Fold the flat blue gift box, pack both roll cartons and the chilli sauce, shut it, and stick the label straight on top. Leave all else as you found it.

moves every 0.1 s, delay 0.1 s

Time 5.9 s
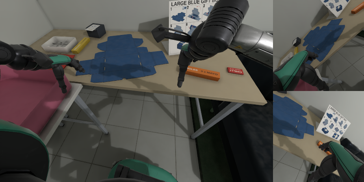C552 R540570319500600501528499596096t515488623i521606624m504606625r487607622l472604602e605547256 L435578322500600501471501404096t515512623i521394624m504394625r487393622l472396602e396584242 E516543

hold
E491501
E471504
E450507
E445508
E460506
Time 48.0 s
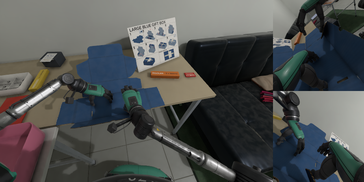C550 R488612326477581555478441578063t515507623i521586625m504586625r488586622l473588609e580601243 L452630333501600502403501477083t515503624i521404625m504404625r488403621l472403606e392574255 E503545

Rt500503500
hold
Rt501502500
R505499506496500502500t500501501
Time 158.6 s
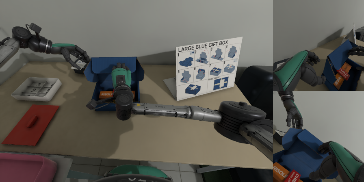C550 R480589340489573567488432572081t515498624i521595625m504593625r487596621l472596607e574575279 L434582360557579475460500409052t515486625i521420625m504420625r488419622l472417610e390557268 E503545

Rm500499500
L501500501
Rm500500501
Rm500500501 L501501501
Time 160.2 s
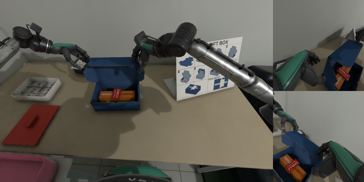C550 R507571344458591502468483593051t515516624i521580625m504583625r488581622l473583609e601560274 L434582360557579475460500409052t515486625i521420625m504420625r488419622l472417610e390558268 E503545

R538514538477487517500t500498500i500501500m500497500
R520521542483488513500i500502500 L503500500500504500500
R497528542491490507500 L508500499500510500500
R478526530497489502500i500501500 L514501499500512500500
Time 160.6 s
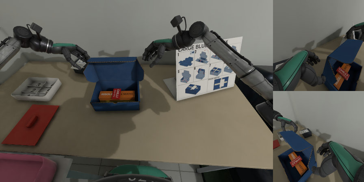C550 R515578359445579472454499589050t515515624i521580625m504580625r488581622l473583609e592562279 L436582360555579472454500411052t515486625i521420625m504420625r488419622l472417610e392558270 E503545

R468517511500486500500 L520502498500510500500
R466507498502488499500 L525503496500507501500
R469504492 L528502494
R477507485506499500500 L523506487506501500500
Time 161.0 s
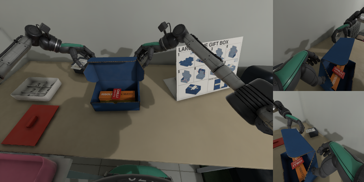C550 R502583361450579464440499580052t515513624i521580625m504580625r488581622l473583609e579561285 L445583358551579466445500417052t515487625i521420625m504420625r488419622l472417610e396559273 E503545

R487513475512500500500 L514512476513500500500
R495520468518500500500e535524472 L506519468518499500500t500499499
R498522467521500501500 L503522466521499500500
R499526469522500501500 L502526469521500500500e475492454
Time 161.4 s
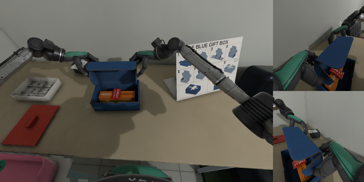C550 R499590351450585483441481578053t515513624i521581625m504580625r488581622l473583609e590570276 L449591348550585486445519418053t515487624i521418625m504420625r488419622l472417610e386561257 E503545

R500529474521500501500 L502529474521501500500i500502500
R500523483515500501500 L501523483515500500500
R500512492507500501500 L500513492507500500500i500503500
Ri500498500
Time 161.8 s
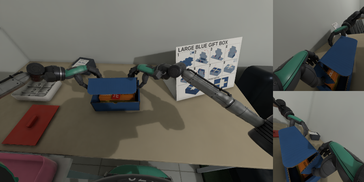C550 R499598344449586502441463572053t515513624i521582625m504580625r488581622l473583609e597577267 L450599342550586504445536425054t514488624i521418625m504420625r488419622l472417610e380559245 E503545

hold
Rm500501500r500501500l500501500 Lt501498501i500504500
R507493499499501499500t501494500i500504500m500507500r500506500l500506500
R519481496499503499500t501488500i500511500m500512500r500511500l500510499 Lt501497501
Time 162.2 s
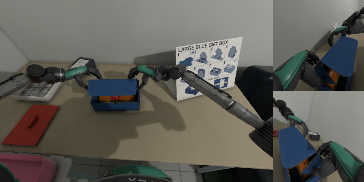C550 R500598344449586502441464572055t515512624i521582625m504582625r488583622l473585609e598576266 L449599342550586504445536425053t515488625i521419625m504420625r488419622l472417610e380559245 E503545

R518469487496509497500t501486500i500512500e516492492 Li499504500
R506463474491517494500t500492500i500507500e508497496
R489465470489523490500t499499500i500501500l500501500e491499510
R473474478490524486500 Lt501498499
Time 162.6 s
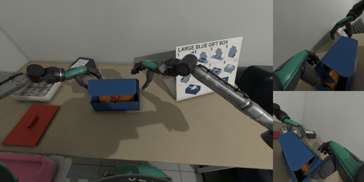C550 R503585335456590503455476586078t515500624i521593625m504592625r488592622l473593608e600574265 L449599342550586504445536425052t515486625i521419625m504420625r488419622l472417610e380559245 E503545

R460486490491521483500 Li500504500
R452497499491517481500t500501500
R455506503494513482500 Li500505500
R466514504498509487500 Lt500499500
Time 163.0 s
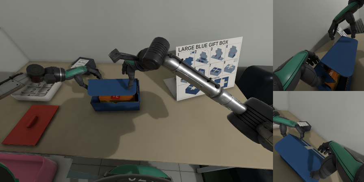C550 R487583333479598500476495597076t515502624i521592625m504592625r488592622l473592608e578570281 L450599341550586504445536425052t515486624i521419625m504420625r488419622l472417610e380559245 E503545

R481522505501505492500
R492527507505502497500 L501501499501500501500
R498530508506500499500e503508494 L501503498503500500500
R500529509505500500500e505508494 L500505496505500500500t501499500
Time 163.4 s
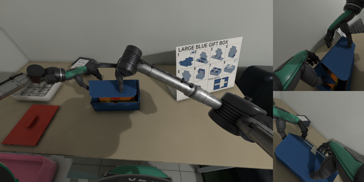C550 R482594336486599505480492598077t515500624i521592626m504592625r488592622l473592608e571572282 L449600341550586505444537425051t515487624i521421626m504420625r488419622l472417610e380559245 E503545

R500523509503500500500t501502500 L499506496504500500500t501499500
R500513505
Rt500504501 L500501499501500500500i500502499
Rt500506501 L500500500i500501499
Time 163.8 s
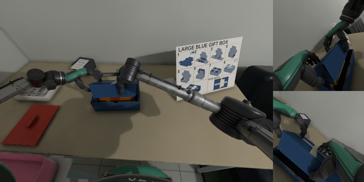C550 R482599338486599507480490597079t515499624i521592625m504592625r488592622l473592608e572574281 L449601340550586509445540427051t515487624i521422625m504420625r488419622l472417610e380559243 E503545

hold
R500502500502500500500t500505501r500499500l499500500 L498497500i500501500m500503500r500503500l500501500
R500509495511500501500t500508501i500497500m500498500r500495500l500497501 L486487499500499500500i500500501m500505500r500505500l500504500
R500515489517499500500t500512501i500495501m500497500 L474478499501498500500r500505500
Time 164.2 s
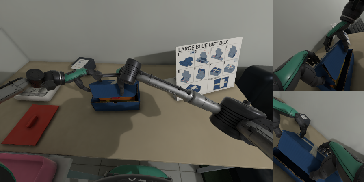C550 R482600338486598513480484597077t516500625i521592625m504592625r488591622l473590609e573575280 L447599340550586509445540427049t515486624i521422625m504422625r488421622l472419610e379557242 E503545

R500514485508499498500t500509501 L469483506504496500500t500501500m500505500r500505500l500504500
R499509486494500495500t499505500 L471495514507493500500t500493500i500504500m500501500l500504500e497492495
R498508489483501492500i500494500 L474504519508492500500t500498500i500503500m500502500l500501500
R498510492478500491500 L479506519507492500500t500495500i500505500l500502500
